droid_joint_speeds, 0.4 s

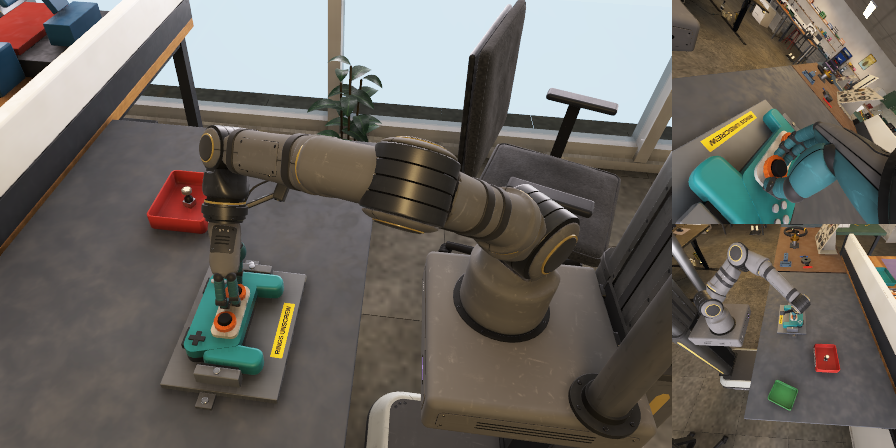R joints 138 -50 114 96 77 93 -134, 473 60 940, 1 -1 -100, -3 100 -1, 25, tips 13 20 104, 21 57 105, 5 57 105. Torso joints 546. Base. Camera 263 524 1560, 8 -71 -70, -99 -13 1

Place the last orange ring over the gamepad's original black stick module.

[-1.16, 0.05, -0.69, 0.90, 0.58, -1.31, 1.63, 0.87, 0.000, 0.000, 0.000, 0.000, 0.000, 0.000, 0.000, 0.000, 0.000, 0.000, 0.000, 0.000, 0.000]
